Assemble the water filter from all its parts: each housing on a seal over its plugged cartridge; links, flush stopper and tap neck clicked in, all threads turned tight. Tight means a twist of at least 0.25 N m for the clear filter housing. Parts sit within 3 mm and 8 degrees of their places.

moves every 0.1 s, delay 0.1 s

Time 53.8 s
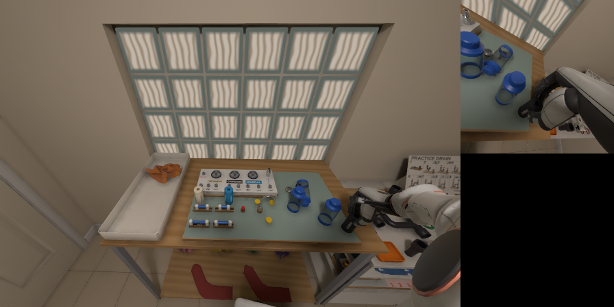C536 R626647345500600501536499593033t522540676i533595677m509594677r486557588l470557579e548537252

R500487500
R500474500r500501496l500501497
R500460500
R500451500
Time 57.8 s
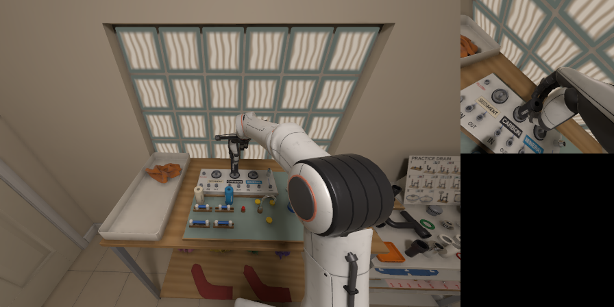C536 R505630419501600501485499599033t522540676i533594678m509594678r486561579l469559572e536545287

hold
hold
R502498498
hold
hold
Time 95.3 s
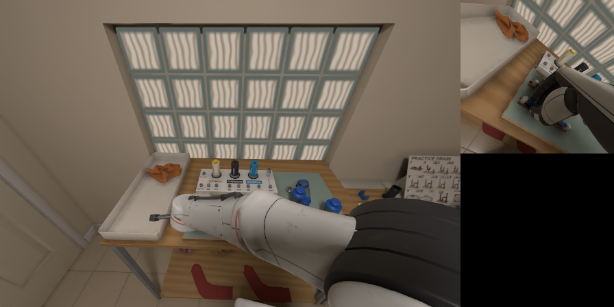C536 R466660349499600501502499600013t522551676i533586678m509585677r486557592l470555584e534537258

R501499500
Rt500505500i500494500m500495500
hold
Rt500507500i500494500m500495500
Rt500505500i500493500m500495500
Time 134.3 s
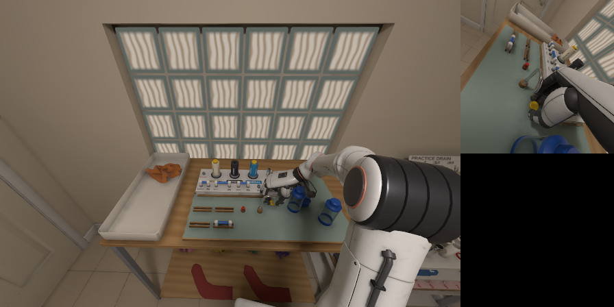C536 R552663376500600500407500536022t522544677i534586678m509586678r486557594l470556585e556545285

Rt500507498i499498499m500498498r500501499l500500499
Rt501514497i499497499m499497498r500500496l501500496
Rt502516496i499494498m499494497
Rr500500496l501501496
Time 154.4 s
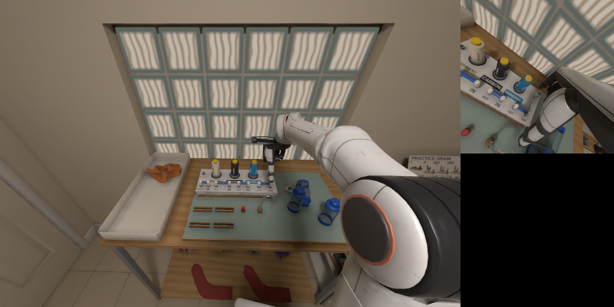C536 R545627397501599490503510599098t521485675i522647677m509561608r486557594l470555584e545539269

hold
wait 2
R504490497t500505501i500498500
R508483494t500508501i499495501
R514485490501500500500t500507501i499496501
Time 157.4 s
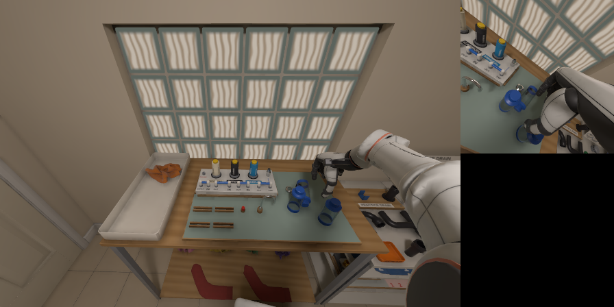C536 R592623366500600498502502600050t522516677i522613678m509562605r486557594l470555585e544536248

R518500487t500505500i500495500m500500501l500500501
R518500487500500500500t499504500i499499500m500500502r500500501
R518500488501500500500t499507500i499495500
R517500488t500505500i500496500
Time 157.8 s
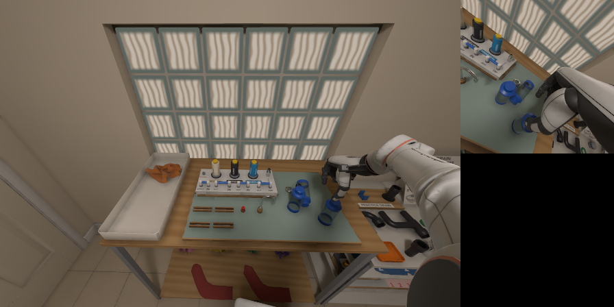C536 R600623360500600499502501600040t521523677i522607678m509562606r486557594l470555585e543536248

R517501488t500505500i500496500
R513507490l501500499
R509512493500500499500t501515498i501486498m500500497r500500497l501500497
R504509496t500502500i500499500m500501500r500500501l501500500
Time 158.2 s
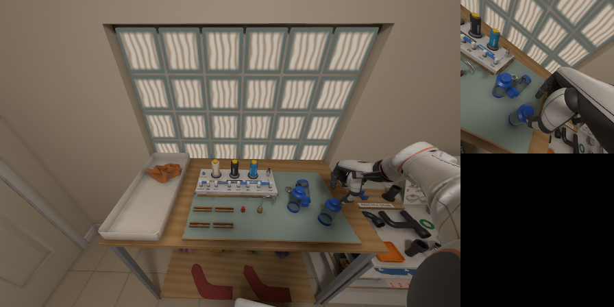C536 R607625356500600500502500600033t521529677i522603678m509562606r486557594l470556585e544536249

Rt501510498i501491498m500500499r500500499l500500499
Rt500495501i499506501m500500502r500500502l500500501
R500499500
hold
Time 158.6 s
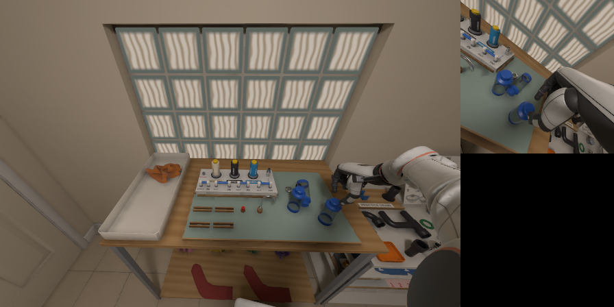C536 R608627355500600500502500600024t522535676i522598677m509562605r486557593l470556584e544536249

hold
R500500500
hold
R500500500
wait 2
R499508498
R499516496t500501500i500499500
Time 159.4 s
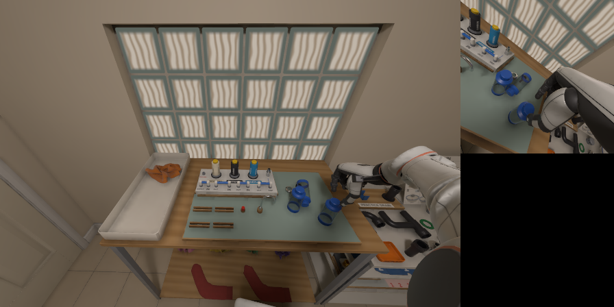C536 R608627356501600500502500600029t522532677i522602678m509562606r486557594l470556584e544536249

R499519497500501501500
R500516499
R500509499
R500503499
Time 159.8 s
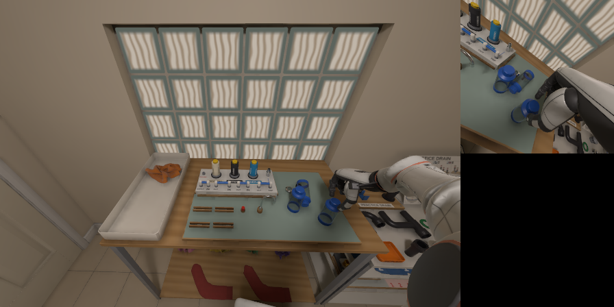C536 R607634355500600500503500600028t522532677i522601678m509562606r486557594l470556584e546536251

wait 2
Rt500503500i500497500
Rt500505500i500495500
Rt500505500
Rt499505500i499495500
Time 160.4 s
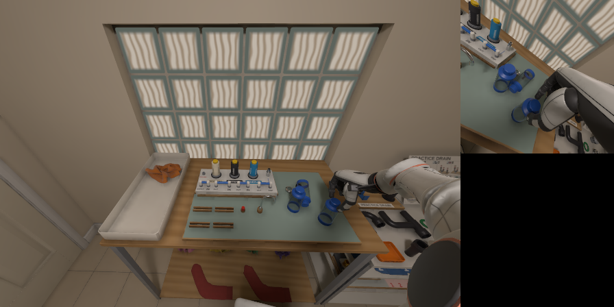C536 R608635355500600500503500600025t522535677i522599678m509562605r486557594l470556584e546536251

Rt499504500i499495500
Rt500504500i500495500
Rt500502499i500497499
Rt501508498i501492498m500500497r500501497l500500498
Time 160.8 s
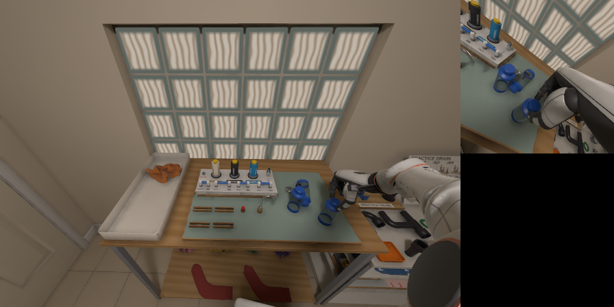C536 R608635355500600500503500600019t521539677i521595679m509562605r486557594l470556584e546536251

Rt501513496i502487496m500499495r500500496l501500496
Rt501515496i502485496r500500496l501501496
Rt501515496m500500495r500500496l501501496
Rm500500495r500500496l501501496
Rr500500496
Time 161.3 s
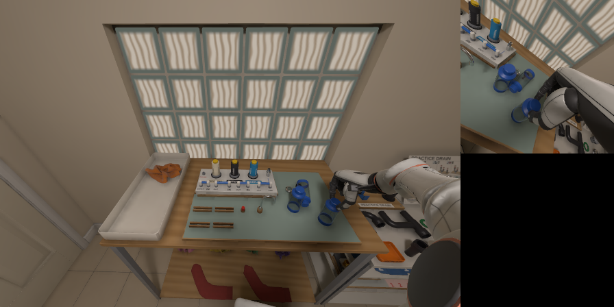C536 R608635355500600500503500600016t521540676i522594678m509561600r486557589l470556580e546536251

Rm500500496r500501496l500501497
Rm500500496r500501496l500501497
R500497499
R500487500m500500496r499501496l500501497
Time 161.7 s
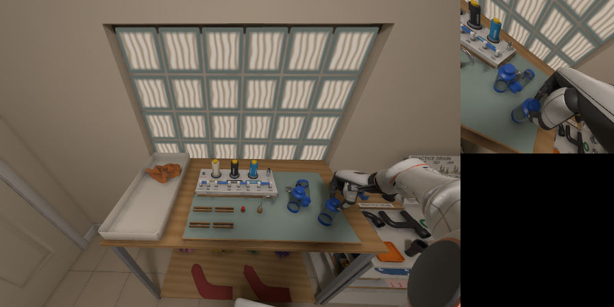C536 R608635355500600500503500600016t522540676i522594678m509561595r486558584l470558576e546536251

R500473500
R500459500m500501497r499502498l500501498
R499450500
R497446502500499500500m500502499r500502499l500501499
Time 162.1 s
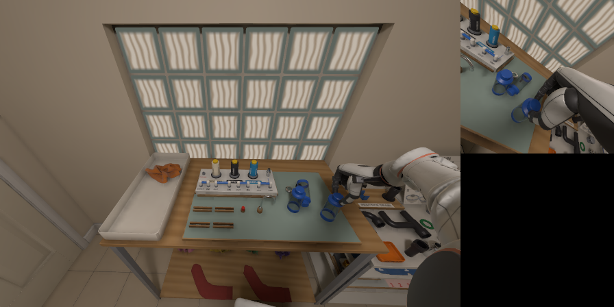C536 R608625355500600500503500600016t522540676i522594678m509562591r486559581l469559573e543536248

R493447505
R482454512500499500500
R470464519500498501500
R461476524
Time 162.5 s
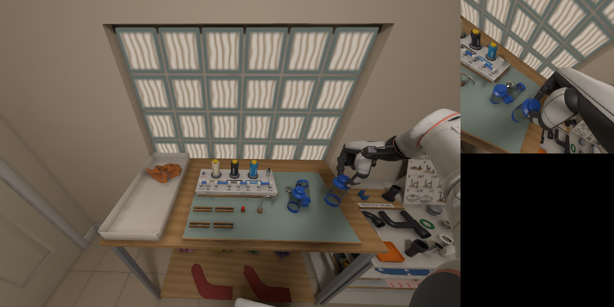C536 R603602358501600501502499600017t522540676i522594678m509563589r486560580l469560572e541536246

R457485527500498500500
R455490528500497500500
R456492528501497501500
R456492528501498501500
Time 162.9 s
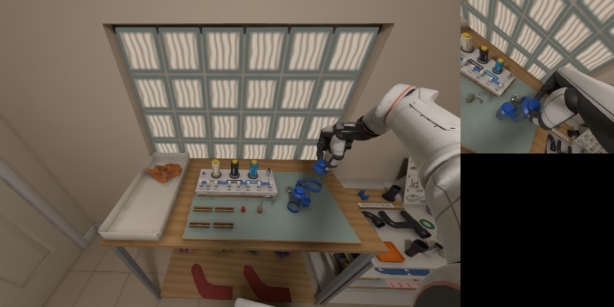C536 R585595369501600500499500600017t522540676i522594678m509563589r486560580l469560572e542536245

R455493528501498501500
R454494528501497501500
R454496529501497501500
R455497529501497501500
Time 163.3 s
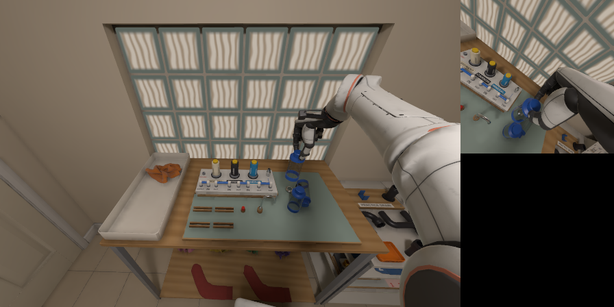C536 R566592381500600499495501600017t522540676i522594678m509563589r486560580l469560572e544536250

R456499528
R456500528501498501500
R455501528501497500500
R455502528501497500500
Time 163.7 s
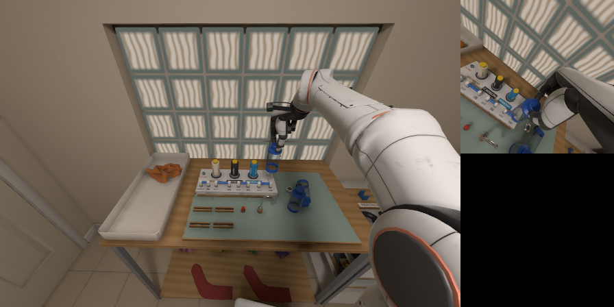C536 R545591394500600499492501600017t522540676i522594678m509563589r486560580l469560572e545537260

R455503528502498501500
R455504528502498501500
R456505527501497501500
R457505527
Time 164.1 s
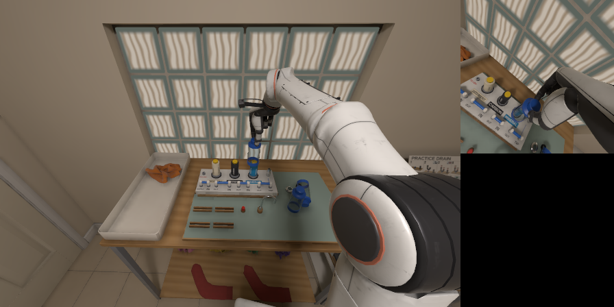C536 R525592407501600500489500599017t522540676i522594678m509563589r486560580l469560572e542540273

R459505526501498501500
R471508519
R484511510501499501500
R495507503
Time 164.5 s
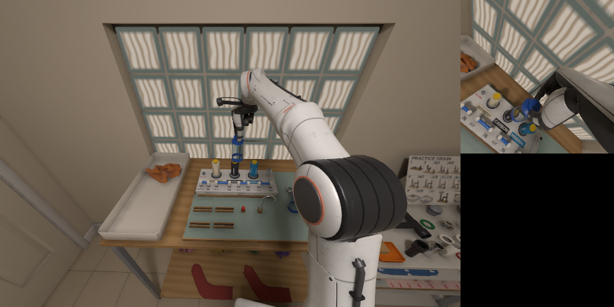C536 R508596418501600499486501599017t522540676i522594678m509563589r486560580l469560572e537545285

hold
R502499499
R502499499501500501500
hold
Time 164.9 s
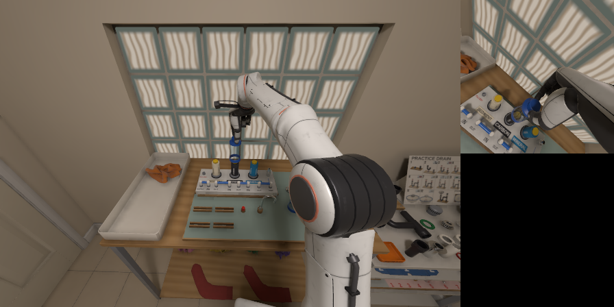C536 R506598419500600500485500599017t522540676i522594678m509563589r486560580l469560572e536545286

hold
hold
hold
R501498498
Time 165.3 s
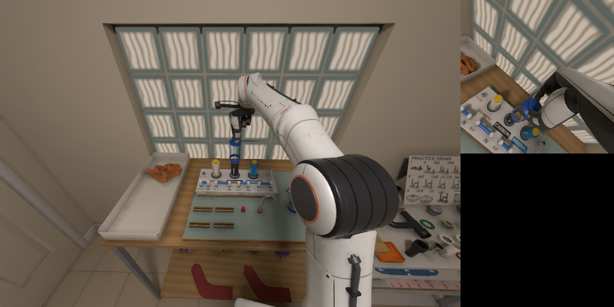C536 R506598419499600501485499599017t522540676i522594678m509563589r486560580l469560572e536545286

R502498498
R502498498
hold
hold
R500508498
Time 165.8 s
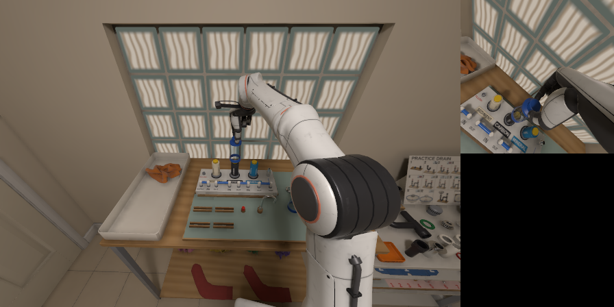C536 R507598419499600501485499599017t522540676i522594678m509563589r486560580l469560572e537545286

R500518497
R501526497
R501528498
R501530498
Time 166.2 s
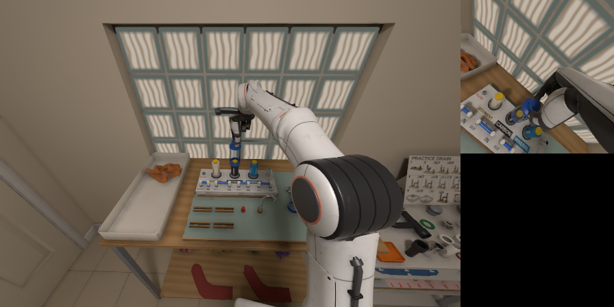C536 R506605419500600501485499599017t522540676i522594678m509563589r486560580l469560572e537545285

R501529498
R501522498
R501512498
R501505498
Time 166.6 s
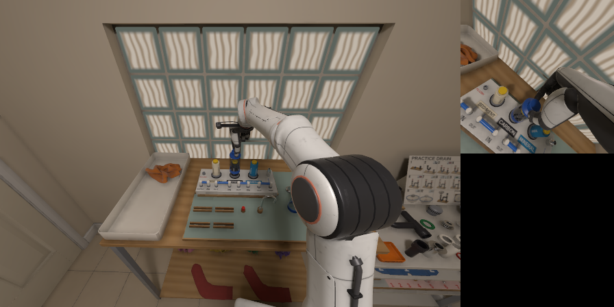C536 R506618419500600500485500599017t522540676i522594678m509563589r486560580l469560572e537545285

hold
hold
hold
R501502499
R501506500
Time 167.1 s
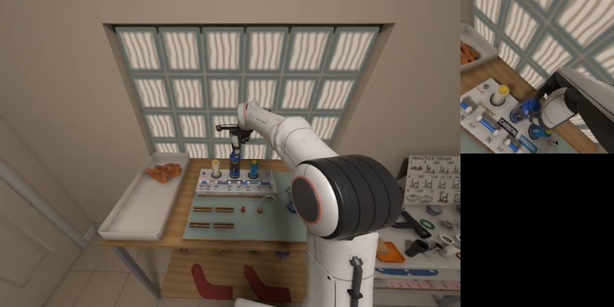C536 R506619419499600501485499599017t522540676i522594678m509563589r486560580l469560572e537545285

R501508499
R501507499
hold
hold
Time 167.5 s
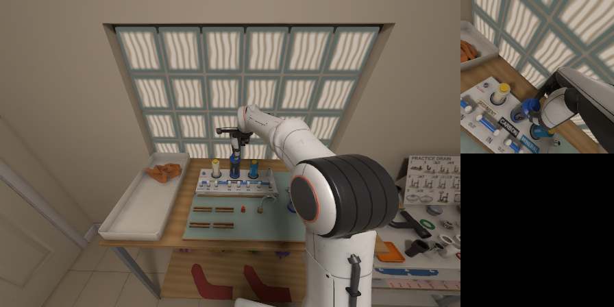C536 R506623419499600500485499599017t522540676i522594678m509563589r486560580l469560572e536545286

hold
R501500498t500503499i500497499m500500502r500500501l500500501
Rt500496500i500504500m500500503r500499503l500499502
Rt498495500i503504500m500499504r500499504l501499503
Rt490498500i509502500m500499504r500499504l501499503
Rt482504500i517496500m500500503
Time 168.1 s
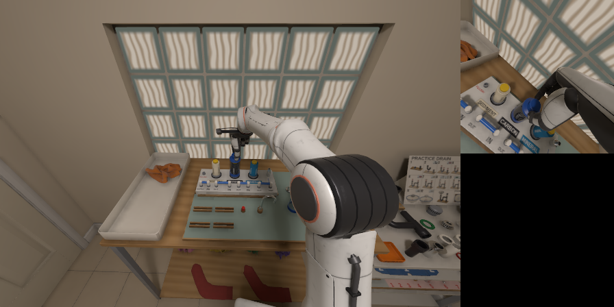C536 R506623419500600501485499599022t521537676i522597678m509563592r486559582l468559574e536545286

R501498499t479510500i519491500m500500503r500500502l500500502
Rt486511500i514490500r500500502
Rt496510500i505491500m500500502l501500502
Rt504510500i497491499r500500502
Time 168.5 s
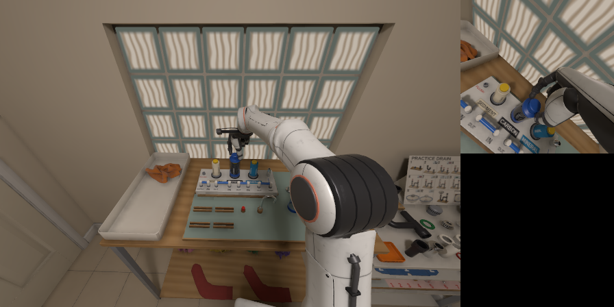C536 R506623419500600501485499599011t499544676i543590678m509563596r486559585l469559577e536545286

Rt508510499i494490498m500500502
Rt508505500i495493498
Rt508504500i495495498
Rt509502500i493496498r500499501l500499501
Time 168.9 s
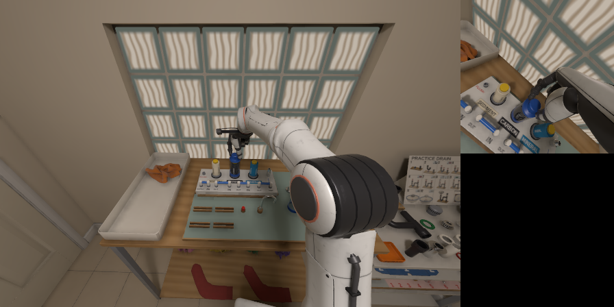C536 R506623419499600501485499599003t501550676i542585678m509563598r486559587l469558578e536545286

Rt511502499i492497498
Rt513502498i491496497
Rt514503498i490496497
Rt514505498i490495497m500500501
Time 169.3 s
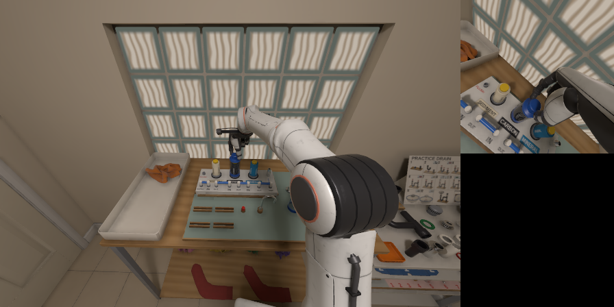C536 R506623419500600501485499599011t507545676i535590678m509563598r486558588l469557579e536545286

Rt513507498i491493498
Rt511508498i494492498
Rt505499500i496501500
Rt503496500i499504500
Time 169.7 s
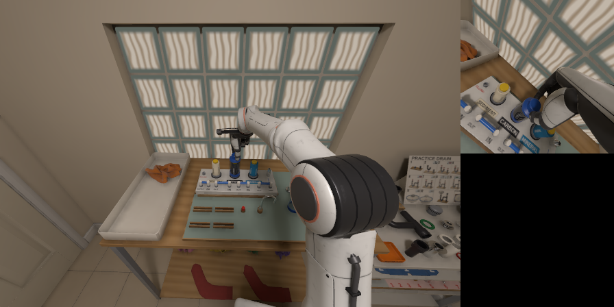C536 R506624419500600501485499599017t519540676i523594678m509563599r486558588l469557579e536545286

Rt501496500i500504500
Rt495498500i506502500
Rt486502500i514498500
Rt480508500i520493500
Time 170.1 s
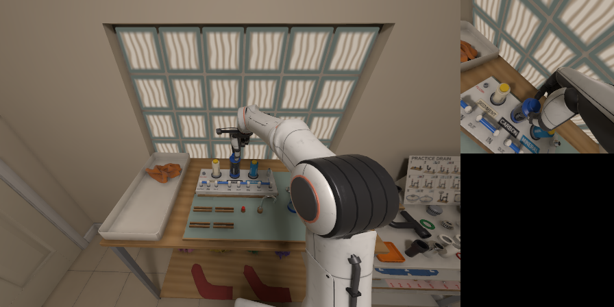C536 R506623419499600501485499599023t520536677i523597678m509563599r486558588l469557579e536545286

Rt482511500i517490500
Rt491511499i508490499
Rt501510499i499490499
Rt507510499i494490498
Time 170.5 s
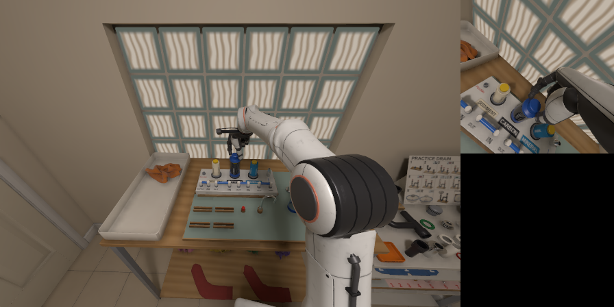C536 R506623419499600501485499599009t498546677i544588678m509563599r486558588l469557579e536545286

Rt509506500r500500501
Rt508504500i495494498
Rt509503500i494495498
Rt511503499i493496498
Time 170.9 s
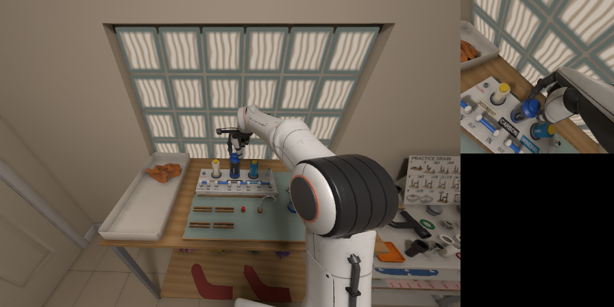C536 R506623419500600501485499599004t501549676i542585678m509563599r486558589l469557579e536545286

Rt512503499i491497498
Rt513503499i490496498
Rt514504498i490495497
Rt514506498i491494498
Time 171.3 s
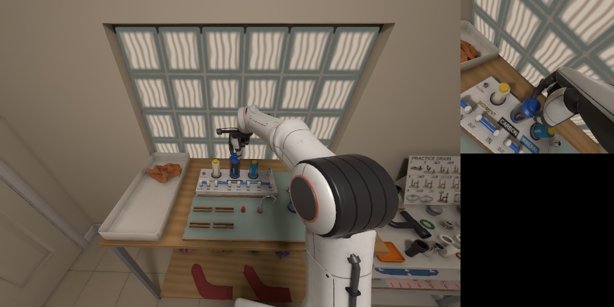C536 R506623419499600501485499599012t509543677i533591678m509563599r486558589l469557579e537545286

Rt512508498i493493498
Rt507500500i495501500
Rt504497500i498503500
Rt502496500i499504500
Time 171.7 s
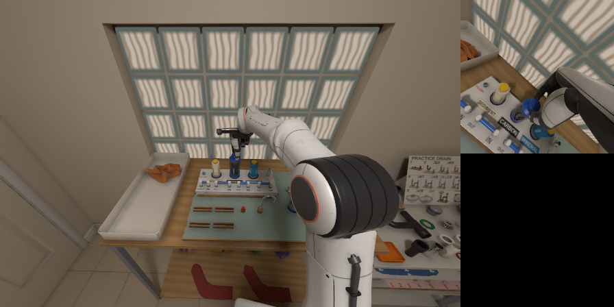C536 R506623419499600501485499599017t519540677i523594678m509563599r486558589l469557579e536545286

Rt498497499i503503499
R501500499t489500500i511500500
Rt481506500i518495500
Rt480510500i519490500
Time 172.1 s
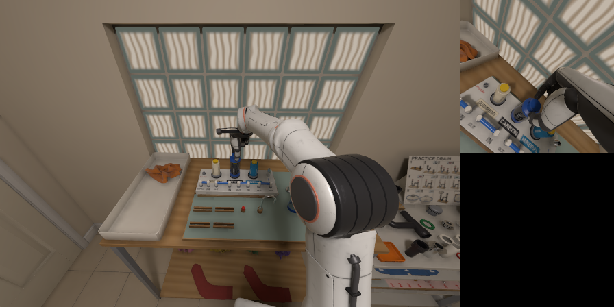C536 R506623419499600501485499599023t518536676i526598678m509563599r486558589l469557579e536545286

R501498498t487511499i512490499
Rt497510499i502490499
Rt505510500i496491499
Rt508509500i494491499
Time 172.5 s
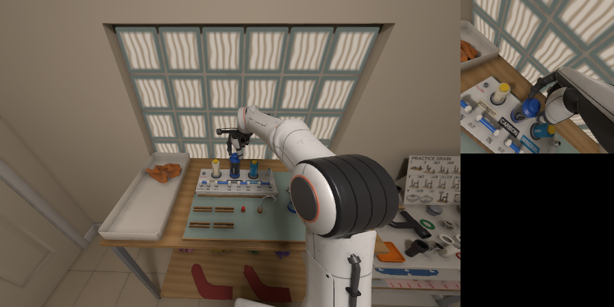C536 R506623419499600501485499599006t499547676i544586677m509563599r486558589l469557579e536545286

Rt508505500i495494498
Rt509504499i495495498
Rt510503499i493496498
Rt512502499i492497498
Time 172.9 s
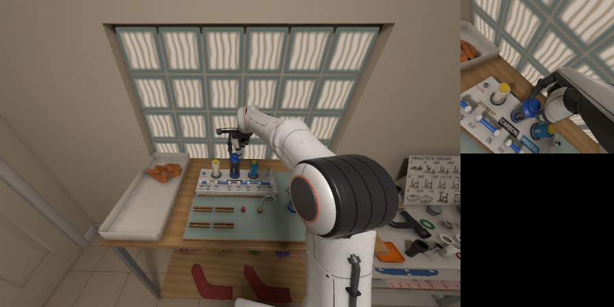C536 R506623419499600501485499599004t501549676i541586678m509563599r486558589l469557579e536545286

Rt513503499i490497498
Rt514504499i490496498
Rt514506498i490494498
Rt513507498i492493498
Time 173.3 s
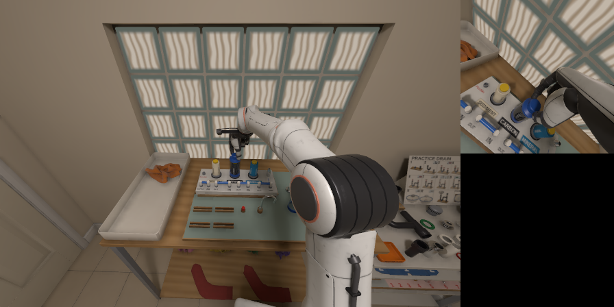C536 R506623419499600501485499599014t510542677i531592678m509563599r486558589l469557579e537545286

Rt511508498i495492498
Rt505499500i497501500
Rt502496500i499504500
Rt500496499i501504499
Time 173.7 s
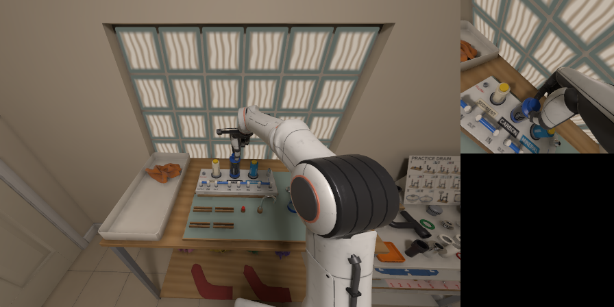C536 R506623419499600501485499599018t521540677i522594678m509563599r486558589l469557579e536545286

Rt492498499i507502499
Rt484503500i516497500
Rt479509500i519492500
R501499499t484511500i515490500
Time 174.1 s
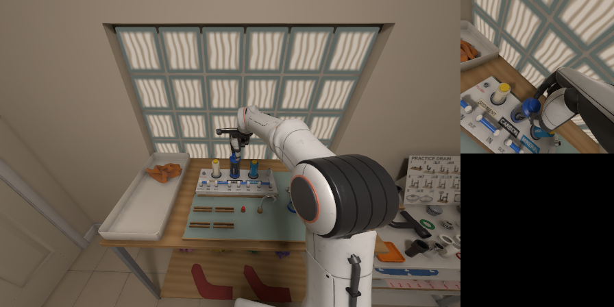C536 R506623419499600501485499599022t514537676i530597678m509563599r486558589l469557579e536545286

Rt493510500i506490500
Rt502510500i498491499
Rt507510499i494490498
Rt508506500i495493498
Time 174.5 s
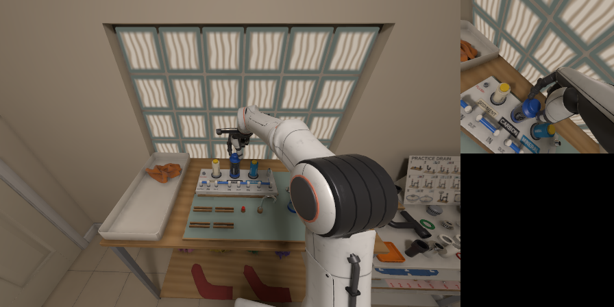C536 R506624419500600501485499599004t499549676i543585678m509563599r486558589l469557579e536545286

Rt508504499i495494498
Rt509503500i494495498
Rt511502499i493496498
Rt513502499i491497498
